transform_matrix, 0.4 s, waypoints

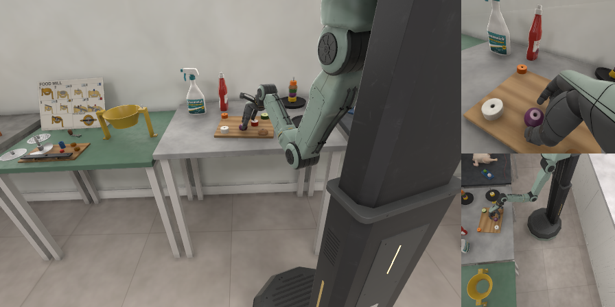R 699 51 55, 14 38 -91, 94 -34 0, 36, tips 20 18 148, 20 94 150, 8 52 89, -13 48 80. Base. Camera -408 429 620, 81 -21 -54, -30 -95 -7
matrix: 0.315 0.939 0.137 0.699 0.857 -0.343 0.384 0.051 0.408 -0.003 -0.913 0.055; gripper: 0.036; thumb: 0.020 0.018 0.148; index: 0.020 0.094 0.150; middle: 0.008 0.052 0.089; ring: -0.013 0.048 0.080
base: 0.000 0.000 0.000

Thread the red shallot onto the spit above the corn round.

matrix: 0.315 0.939 0.139 0.699 0.857 -0.344 0.384 0.051 0.408 -0.002 -0.913 0.042; gripper: 0.012; thumb: 0.019 0.030 0.148; index: 0.020 0.081 0.150; ring: -0.013 0.048 0.079
